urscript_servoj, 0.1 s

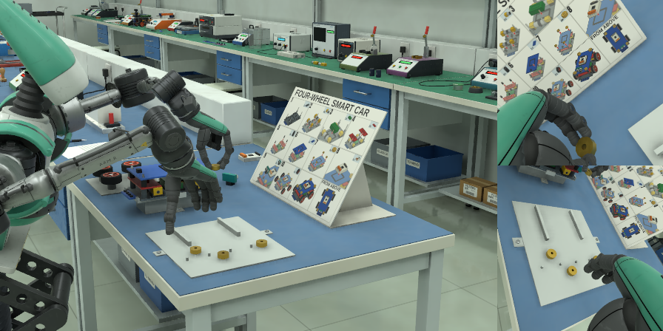R joints 99 98 -60 110 125 -82 -43, 431 -368 138, 0 0 -100, 50 87 0, 96, tips 15 -21 118, 21 114 119, 4 115 121, -12 116 117, -27 111 98. L joints 122 30 -84 110 69 -99 89, 537 31 129, 0 0 -100, -98 -22 0, 16, tips 16 -32 124, 24 -63 125, 6 -62 124, -10 -43 56, -22 -41 51. Torso joints 112. Base. Camera 335 -1601 583, 17 95 -27, 98 -17 -1
servoj([1.7199, 1.7096, -1.0425, 1.9279, 2.1757, -1.4350, -0.7527]) # right
rq_move(0) # right
set_thumb([0.015, -0.021, 0.118]) # right
set_index([0.021, 0.114, 0.119]) # right
set_middle([0.004, 0.115, 0.121]) # right
set_ring([-0.012, 0.116, 0.117]) # right
set_little([-0.027, 0.111, 0.098]) # right
servoj([2.1308, 0.5192, -1.4690, 1.9195, 1.1960, -1.7224, 1.5579]) # left
rq_move(212) # left
set_thumb([0.016, -0.032, 0.124]) # left
set_index([0.024, -0.063, 0.125]) # left
set_middle([0.006, -0.062, 0.124]) # left
set_ring([-0.010, -0.043, 0.056]) # left
set_little([-0.022, -0.041, 0.051]) # left
set_torso([0.112])
set_base([0.000, 0.000, 0.0000])

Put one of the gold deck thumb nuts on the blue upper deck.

servoj([1.7141, 1.7118, -1.0504, 1.9305, 2.1734, -1.4269, -0.7579]) # right
set_thumb([0.016, -0.020, 0.118]) # right
set_little([-0.028, 0.113, 0.096]) # right
servoj([2.2103, 0.6165, -1.5239, 1.9482, 1.2652, -1.8282, 1.7119]) # left
rq_move(251) # left
set_thumb([0.017, -0.046, 0.119]) # left
set_index([0.022, -0.055, 0.123]) # left
set_middle([0.006, -0.056, 0.122]) # left
set_ring([-0.011, -0.043, 0.055]) # left
set_little([-0.021, -0.041, 0.051]) # left
set_torso([0.114])
set_base([0.000, 0.000, -0.0003])
